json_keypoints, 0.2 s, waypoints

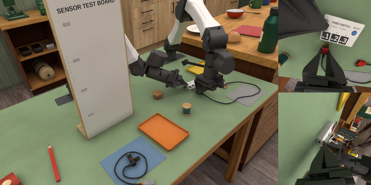R 355 129 27, 56 72 -40, -17 58 80, 0. L 426 142 15, 2 -7 -100, 4 100 -7, 19. Camera 917 -467 525, -71 43 -55, 56 83 -7
{"right": {"points": [287.5, 41.9, 74.4, 356.8, 123.1, 18.6, 353.3, 134.6, 34.6]}, "left": {"points": [423.9, 150.3, 134.9, 426.8, 161.3, 13.8, 425.3, 122.8, 16.5]}}

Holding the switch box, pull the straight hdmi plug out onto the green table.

{"right": {"points": [287.5, 42.0, 74.6, 356.8, 123.0, 18.7, 353.3, 134.5, 34.6]}, "left": {"points": [423.6, 150.4, 135.0, 425.9, 156.5, 14.3, 424.8, 127.9, 16.2]}}
